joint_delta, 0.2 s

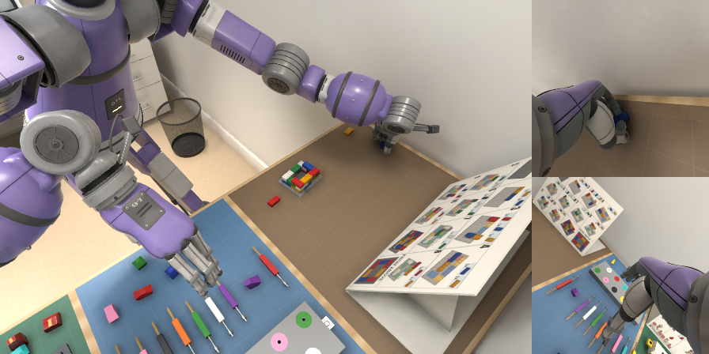R joints 69 62 -34 143 -129 97 -119, 419 -206 225, 0 0 -100, 100 0 0, 96, tips 15 -12 123, 21 106 124, 4 106 125, -13 107 122. L joints 80 19 -19 33 -9 -94 107, 577 431 -1, 0 0 -100, 37 -93 0, 5, tips 17 -31 107, 19 -58 109, 6 -44 74, -10 -41 66. Torso joints 404. Base. Camera 658 -331 655, -37 55 -75, 85 52 -4

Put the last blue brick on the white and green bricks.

L495505502523501484495495t501493496i501507495m500500497r500500497 B500500500
